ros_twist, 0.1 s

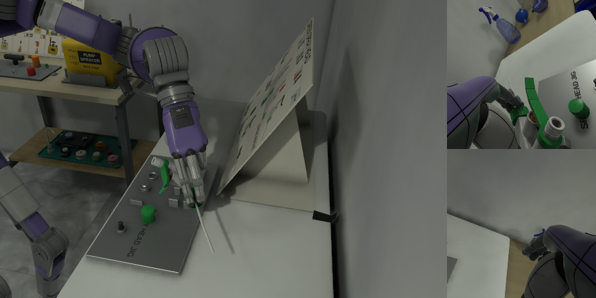R 520 -184 417, 0 0 -100, 100 0 0, 96, tips 15 -12 123, 21 106 124, 4 106 125, -13 107 122. L 633 95 77, 13 7 -99, -72 69 -5, 90, tips 14 5 125, 24 -100 126, 6 -99 125, -11 -43 56. Camera 950 -343 508, -41 72 -56, 86 51 3

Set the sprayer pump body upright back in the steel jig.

right_twist: {linear: {x: 0.000, y: 0.000, z: 0.000}, angular: {x: 0.00, y: 0.00, z: 0.00}}
right_gripper: {position: 0.096}
right_thumb: {thumb_x: 0.000, thumb_y: 0.000, thumb_z: 0.000}
right_index: {index_x: 0.000, index_y: 0.000, index_z: 0.000}
right_middle: {middle_x: 0.000, middle_y: 0.000, middle_z: 0.000}
right_ring: {ring_x: 0.000, ring_y: 0.000, ring_z: 0.000}
left_twist: {linear: {x: 0.037, y: -0.084, z: 0.007}, angular: {x: -0.45, y: 0.40, z: 0.30}}
left_gripper: {position: 0.075}
left_thumb: {thumb_x: 0.000, thumb_y: 0.000, thumb_z: 0.000}
left_index: {index_x: 0.000, index_y: 0.000, index_z: 0.000}
left_middle: {middle_x: 0.000, middle_y: 0.000, middle_z: 0.000}
left_ring: {ring_x: 0.000, ring_y: 0.000, ring_z: 0.000}
